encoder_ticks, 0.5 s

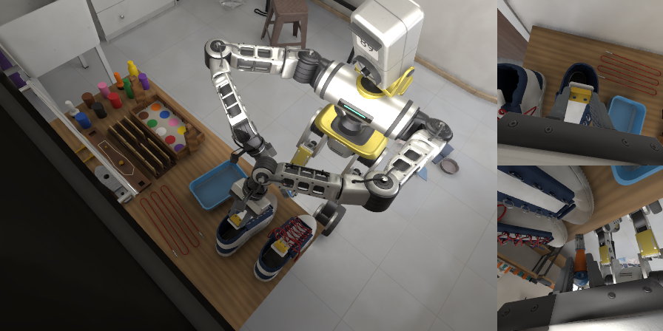R joints 98 58 -105 120 117 -55 81, 351 -104 929, -13 57 -81, -53 -73 -43, 21. L joints 98 -5 -98 63 77 -74 65, 564 -93 962, 45 -5 -89, -12 -99 0, 35. Torso joints 372. Base. Camera 820 93 1859, -41 -27 -87, -62 78 5
3166,2703,849,3411,3384,1418,2965,21,3162,1989,936,2765,2922,1210,2787,35,372,0,0,2048

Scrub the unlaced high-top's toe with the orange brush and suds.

3009,2745,884,3300,3549,1492,2820,0,3162,1988,936,2764,2922,1209,2788,0,372,0,0,2048
